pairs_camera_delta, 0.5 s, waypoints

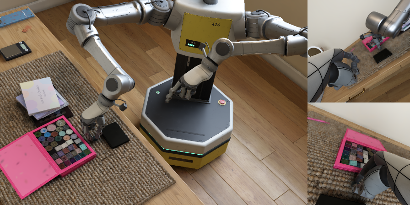R -229 131 1635, 1 80 60, -93 23 -29, 0, tips 17 40 134, 17 63 136, 7 47 75, -11 45 66. L 111 -18 1587, -21 74 64, 76 -29 58, 0, tips 27 -85 102, 31 -119 131, 6 -44 71, -10 -41 63. Camera 1319, 8 -68 -73

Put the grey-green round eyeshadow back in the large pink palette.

R: position x=+0 y=-5 z=-6 grip=+1 thumb thumb_x=+0 thumb_y=+3 thumb_z=-1 index index_x=+0 index_y=-4 index_z=-1 middle middle_x=+0 middle_y=-1 middle_z=+0 ring ring_x=+0 ring_y=+0 ring_z=+0 | L: position x=+0 y=+0 z=+0 thumb thumb_x=+0 thumb_y=+0 thumb_z=+0 index index_x=+0 index_y=+0 index_z=+0 middle middle_x=+0 middle_y=+0 middle_z=-1 ring ring_x=+0 ring_y=+0 ring_z=+0
